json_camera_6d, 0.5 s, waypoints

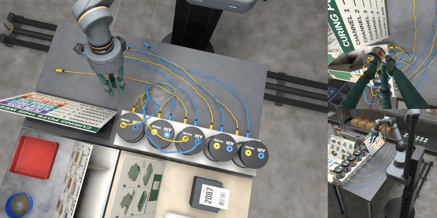R -166 -68 798, 0 51 86, -36 -80 48, 26. Base. Camera 1058, 3 -20 -98
{"arm": {"position": [-0.166, -0.068, 0.798], "rotation": [-0.933, 0.311, -0.184, -0.361, -0.800, 0.479], "gripper": 0.026}, "base": [0.000, 0.000, 0.000]}

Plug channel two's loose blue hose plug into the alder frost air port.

{"arm": {"position": [-0.177, -0.163, 0.847], "rotation": [-0.742, 0.570, -0.353, -0.594, -0.803, -0.047], "gripper": 0.026}, "base": [0.000, 0.000, 0.000]}
